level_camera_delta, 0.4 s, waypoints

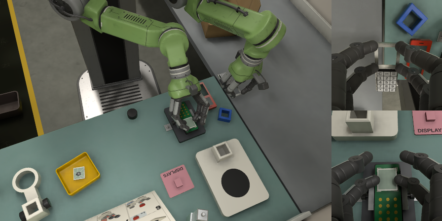R 115 727 361, 28 72 -63, -92 0 -40, 36, tips 18 -26 147, 18 26 147, -18 18 143, -18 -18 143. L 260 707 475, 0 100 0, -92 0 -40, 22, tips 18 18 145, 18 -20 146, -18 -20 146, -18 21 146. Base. Camera 792, 4 88 48, 100 -5 0

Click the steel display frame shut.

R500485500t500500500i500500500m500507504r500493504 L500500500500500500485t500476489i500537479m500535481r500462480 B500500500
